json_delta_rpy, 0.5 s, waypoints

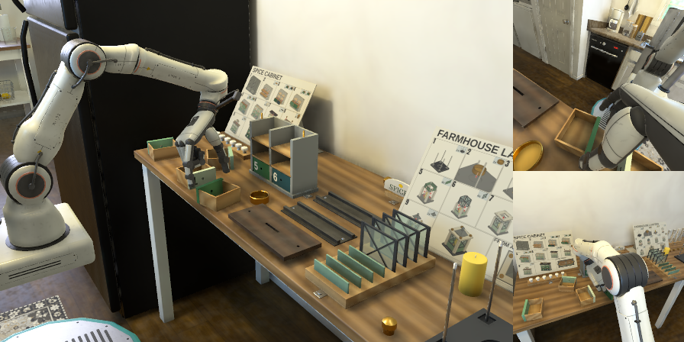R 549 -118 82, 8 -34 -94, -98 -22 -1, 78, tips 21 -1 177, 21 134 178, 9 62 105, -14 57 94, -30 56 84. Base. Camera -77 -1412 694, 48 78 -39, 85 -53 -2

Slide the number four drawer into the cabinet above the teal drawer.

{"arm": {"position": {"x": 0.5, "y": 2.2, "z": -40.0}, "rotation": {"roll": 0.0, "pitch": 0.0, "yaw": 0.1}, "thumb": {"thumb_x": 0.1, "thumb_y": 0.0, "thumb_z": 0.0}, "index": {"index_x": 0.1, "index_y": 0.4, "index_z": 0.0}, "middle": {"middle_x": 0.0, "middle_y": 0.0, "middle_z": 0.1}, "ring": {"ring_x": -0.1, "ring_y": -0.2, "ring_z": 0.0}, "little": {"little_x": 0.6, "little_y": 0.2, "little_z": -0.4}}, "base": {"forward": 0.1, "left": -0.1, "turn_left": 0.0}}
